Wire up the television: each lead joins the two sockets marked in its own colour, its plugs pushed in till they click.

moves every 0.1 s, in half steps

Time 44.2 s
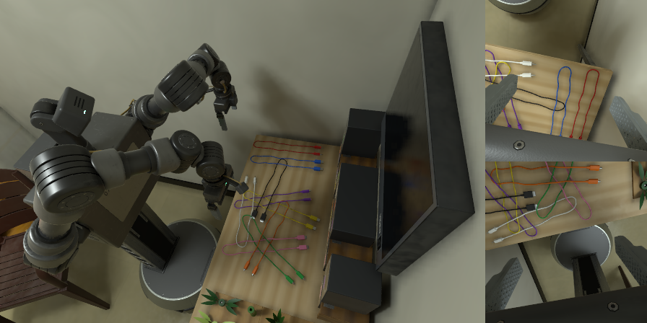C553 R463689352500600500469500405110e408594317 L463698451500600500531500595110e449608393

hold
R500496500 L500496500
R500486500e500486500 L500486500e500486500
R500470500e500470500 L500470500e500470500
R500456500e500456500 L500456500e500456500
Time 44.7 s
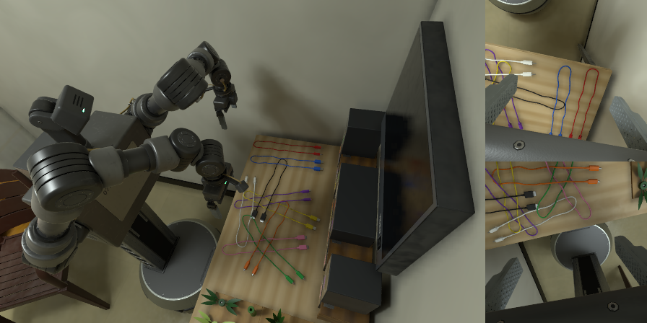C553 R464686352500600500469500405110e408591317 L463696451500600500531500595110e449605393

R498446500e498450500 L498446500e496450499
R498442500e496448499 L498442500e494448499
R498444500e496450499 L500444500e496450499
R500454500e500454500 L500454500e500454500
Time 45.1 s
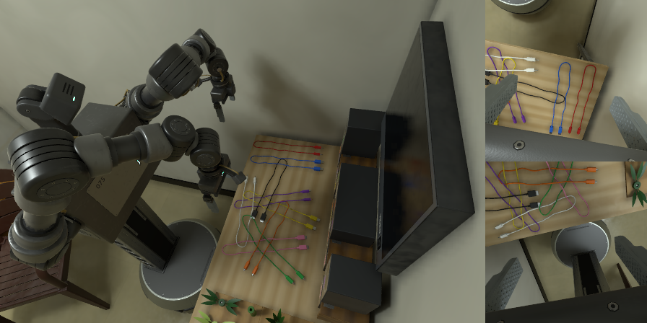C553 R463676352500600500469500405110e408581317 L463686451500600500531500595110e448595392

R500454500e500454500 L500454500e500454500
R500456500e500454500 L500456500e500454500
R500454500e500454500 L500454500e500454500
R500454500e500454500 L498454500e500456500
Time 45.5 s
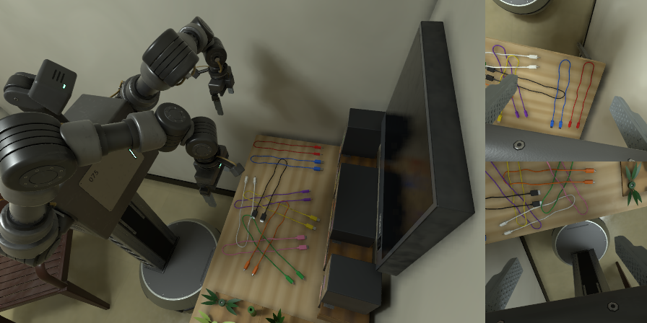C553 R463666352500600500469500405110e408572317 L463676451500600500531500595110e448586393

R500456500e500456500 L498454500e500456500
R500458500e500456500 L500458500e502456500
R500458500e502456500 L500460500e502456500
R500462500e504458499 L500464500e506460501
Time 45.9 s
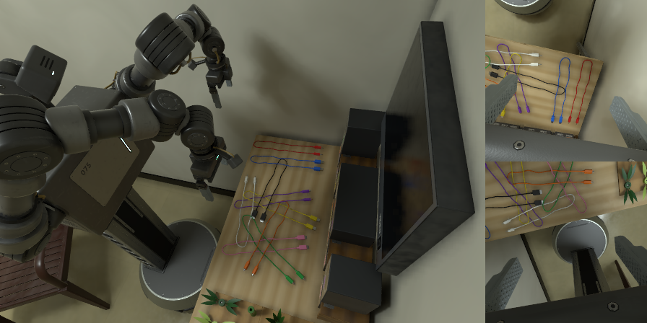C553 R463658352500600500469500405110e408564317 L463667451500600500531500595110e448577393

R500474500e506464499 L500472500e508468501
R498488500
hold
hold
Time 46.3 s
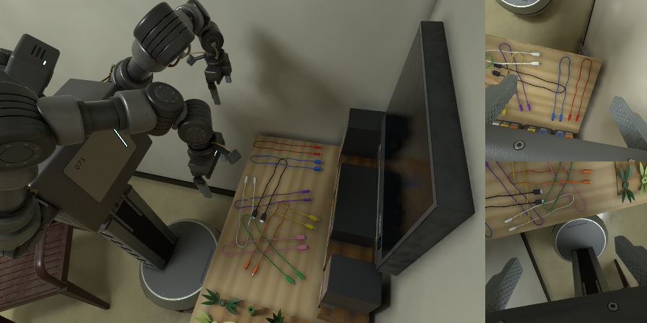C553 R463654352500600500469500405110e409559317 L463664451500600500531500595110e450573393

hold
hold
hold
Le509514494
Le524534488
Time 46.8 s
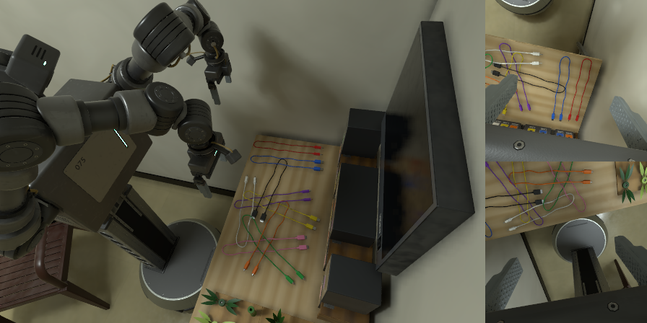C553 R463654352500600500469500405110e408559317 L463664451500600500531500595110e450574392

Le535552484
Le541560487
Le540564491
Le540560495
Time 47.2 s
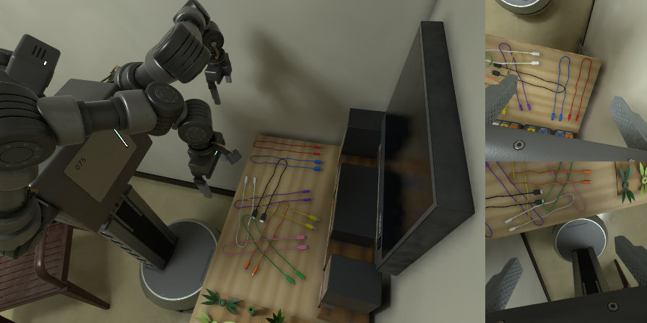C553 R463654352500600500469500405110e408559317 L463664451500600500531500595110e457585390

L498500500
hold
hold
hold
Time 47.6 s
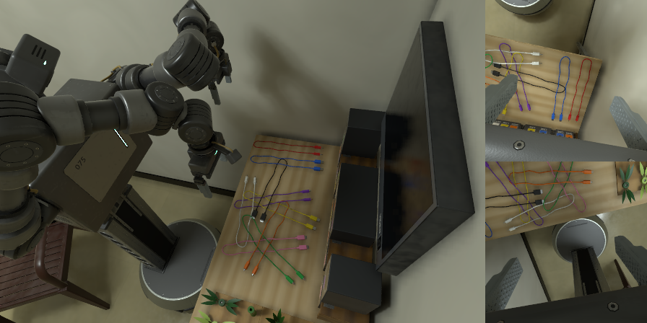C553 R463654352500600500469500405110e409559317 L463664451500600500531500595110e460589389

B498500496
B491500484
B481501466
R492498497 L494496497 B473501450
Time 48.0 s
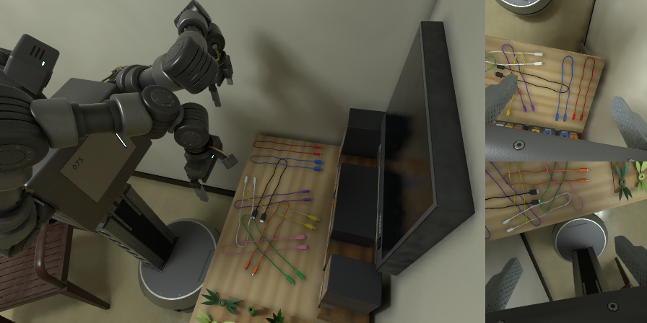C553 R461655349500600500466500406110e402559316 L464665448500600500534500594110e457589386

B467502439
R488496495 B463502434
L496498498 B462502433
B466502440
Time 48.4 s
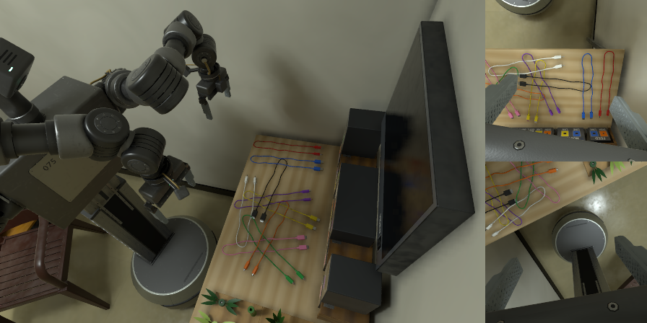C553 R439654335500600500450500414110e375559313 L460664432500600500551500586110e442589371

B472501449
L506504503 B480501464
B489501481
R506502499 L506502501 B501500495
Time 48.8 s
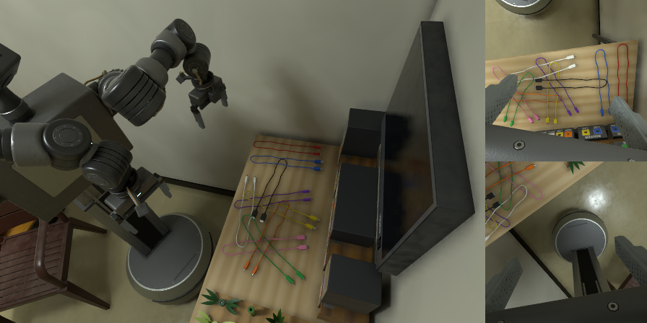C553 R422654328500600500438500422110e359559314 L455664421500600500562500578110e432589364

R508502501 L506502501 B515500504
B530501507
B543501509
B552501508
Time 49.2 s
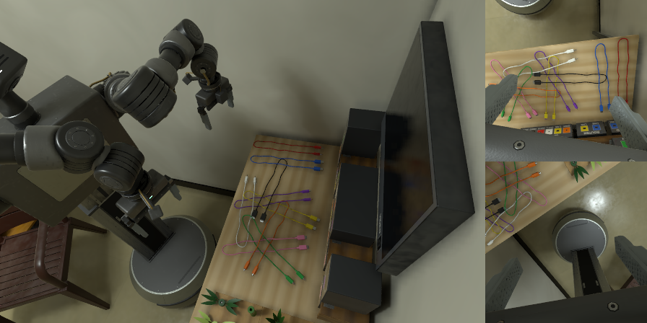C553 R432654324501600500440500420110e370559309 L464664418501600500560500580110e442589360

B559501509
B561501510
B560501510
R498498502 B553500509
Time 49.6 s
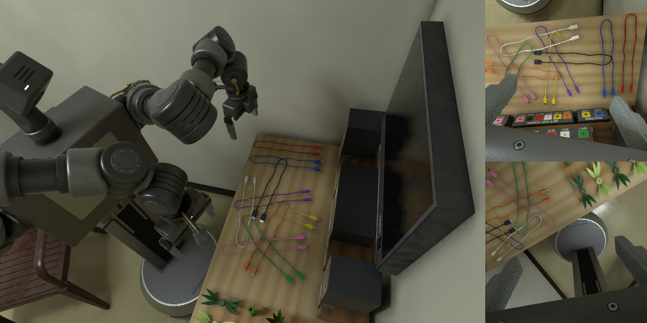C553 R456655310500600500442500418110e393559295 L484664405500600500558500582110e463589348

B544500508
B533500507
B519500505
hold
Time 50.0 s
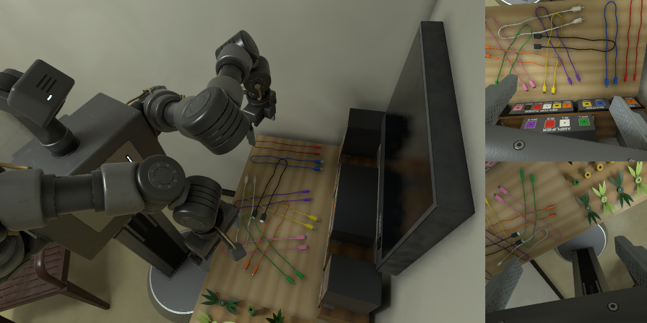C553 R470655304500600500444500417110e406559287 L497665399500600500556500583110e476589342

hold
hold
hold
hold
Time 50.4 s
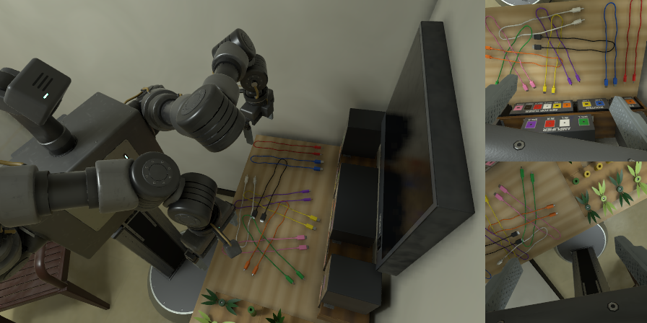C553 R468654305500600500444500417110e406559287 L495664400500600500556500583110e476589342

hold
hold
hold
hold
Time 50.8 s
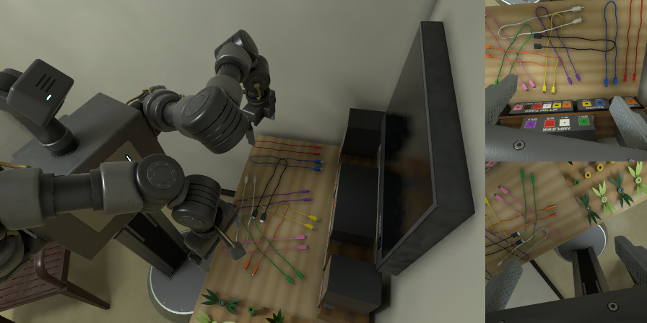C553 R469654304500600500444500417110e406559287 L496664399500600500556500583110e476589342

L498500504
L510500517506504497500
L525500546517510492500
L539496584533520486500e518526500
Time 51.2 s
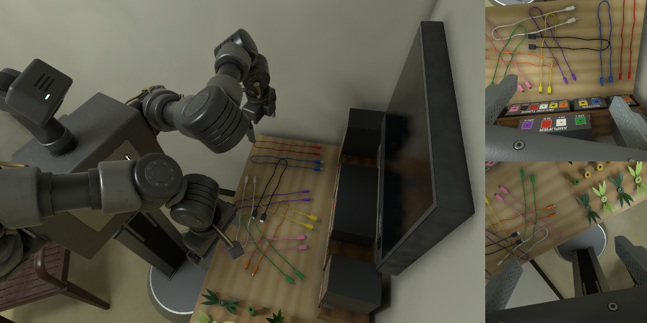C553 R468654304500600500444500417110e406559287 L497664403502600504559495581110e477590342

L550486623548530483500e524534501
L555466655565538483500e530544503
L556440677579546489500e534552502
L552410683593550500500e537562504
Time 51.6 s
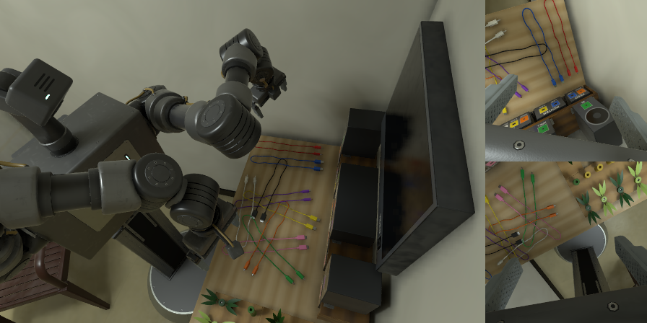C553 R468654304500600500444500417110e406559287 L508658431517590539573461556110e483598343

L545384672600552511500e535566504
L538364649601548519500e533566504
L529360616593542526500e529562505
L521368582584532529500e523556508
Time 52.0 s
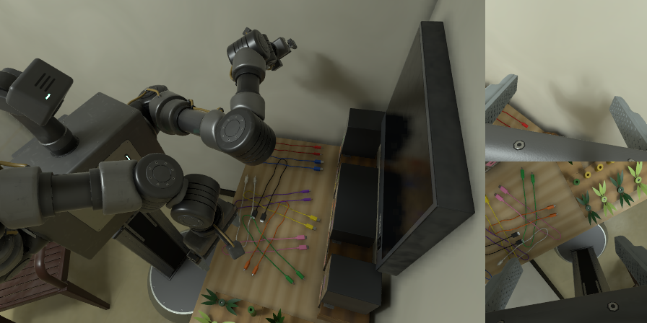C553 R469654304500600500444500417110e406559287 L515638458528559576587451506110e490609345

L514394553565522525500e516544502
L509430527544512517500e508530501
L503464512523506508500e504518500
hold
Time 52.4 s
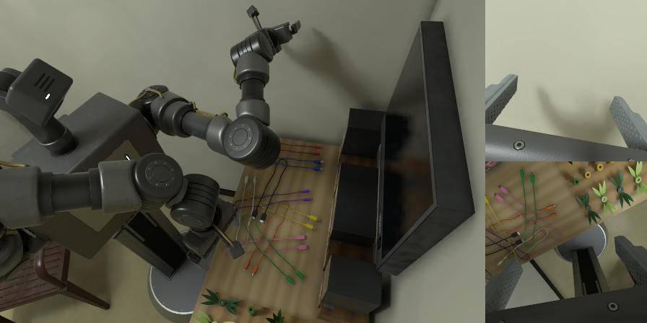C553 R468654304500600500444500417110e406559287 L518620467533531589592468477110e492615345

hold
hold
hold
L500496504502500498500
L499490510504498496500
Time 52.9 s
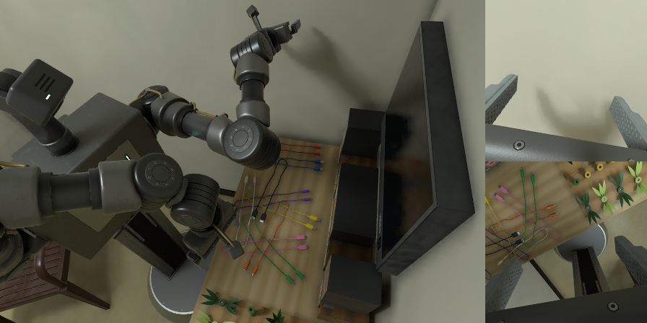C553 R468654304500600500444500417110e406559287 L518619468533530590592468477110e492615345

L498482518507498491500
L497474526510498485500e520520518
L494464533516498480500e527532527
L492454539520498478500e534542535
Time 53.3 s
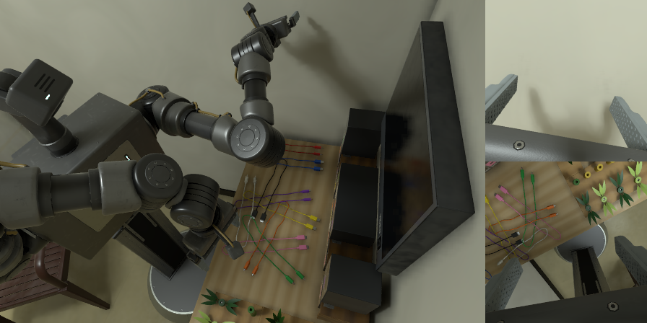C553 R468654304500600500444500417110e406559287 L517614472534520592589461476110e496618349

L490442541525500473500e537546544
L488428540529502471500e538546550
L488418536533506470500e539552558
L487408526537510470500e539560566
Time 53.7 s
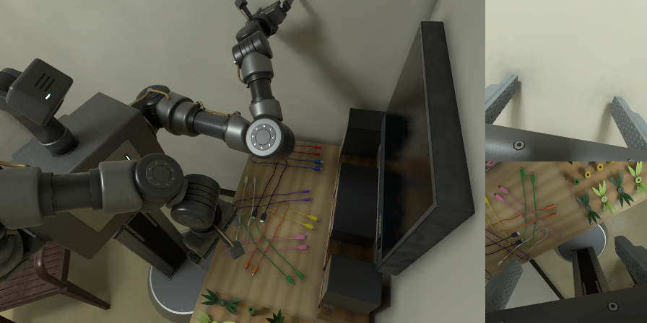C553 R469654304500600500444500417110e406559287 L515601480537497593580451466110e503627358

L485398514543516471500e541570578
L490380501551522474500e541576594
L501518510492498503500e499492492
L504568520
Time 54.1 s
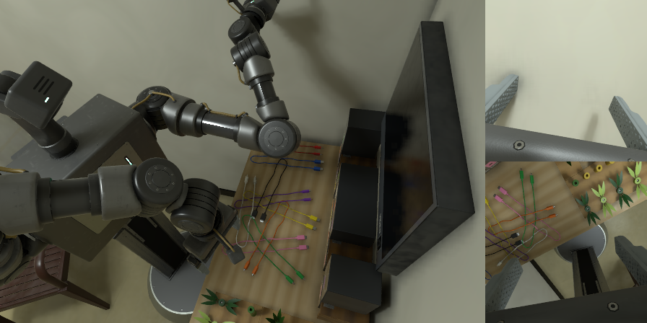C553 R469655303500600501444501417110e406559287 L513585478542472586569448450109e508636368

hold
L504578520471488513500e483472460
Le481470460
R499496508
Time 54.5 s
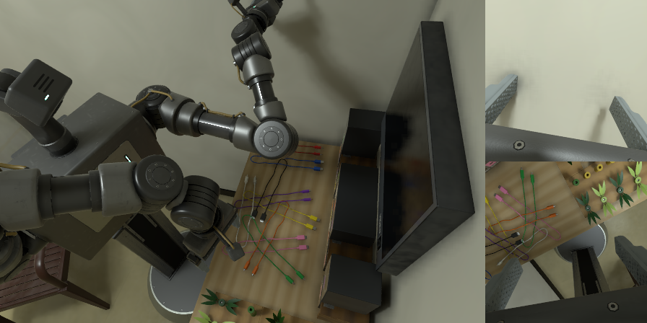C553 R468654304500600500444500417110e406559287 L514594480538484591574446460109e505633363

hold
L500504504498502500460
R500498502 L489498495500494500460
L474488485504484498460
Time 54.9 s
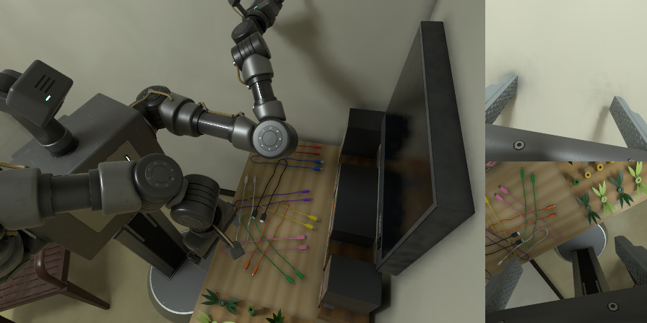C553 R469654304500600500444500417110e406559287 L513594480537485592575446461105e505632362

L455476471508472495460
L439470460509464491460
L433466455509460491460
L431466457509458491464
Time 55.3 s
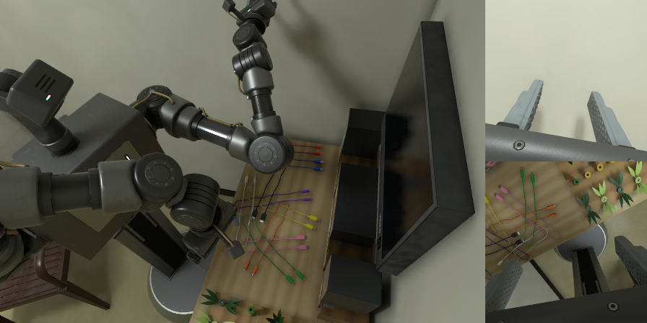C553 R468654304500600500444500417110e406559287 L503589474516479596579445475047e502640356

L433466459509458493500
L431468459509458493500
L432474453507458493500
L431478443507456493500
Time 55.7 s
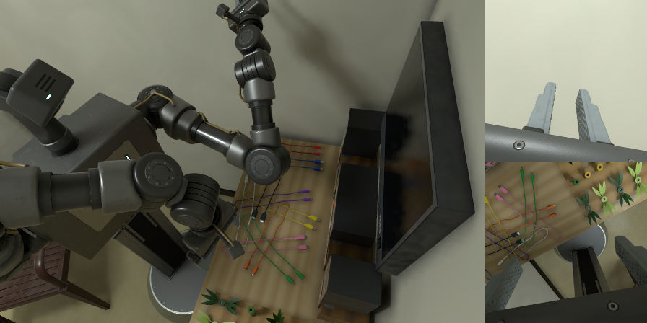C553 R468654304500600500444500417110e406559287 L490583465488473596581442494025e499646354

L431480437507456493500
L433482435506458495500
L433484435504456496500
L434490435502456496500
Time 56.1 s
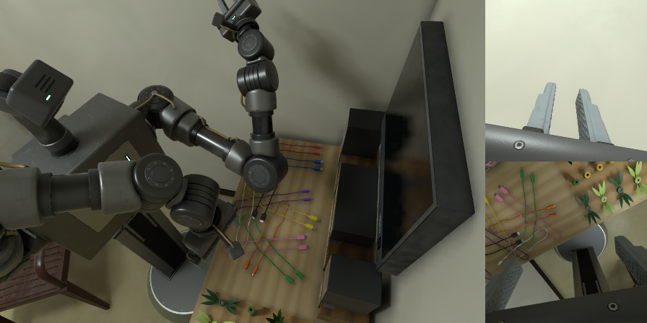C553 R468654304500600500444500417110e406559287 L478580454464470588579439511025e497652353

L436494435502456496500
L438496430500456496500e499526510
L442500428500456496500
L446504425500456496500
